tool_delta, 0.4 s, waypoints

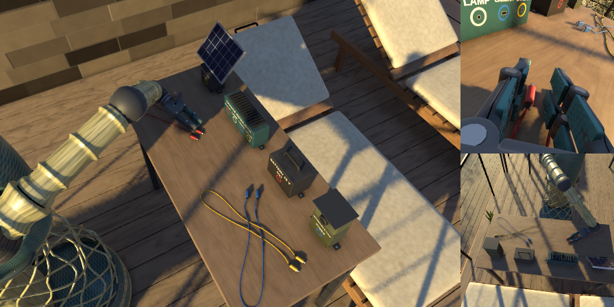R -143 1233 1053, 77 38 -50, -54 -1 -84, 29. Base. Camera 1277, 1 81 59, 100 -1 0

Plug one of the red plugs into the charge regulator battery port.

R488499509501504500500 B500500500
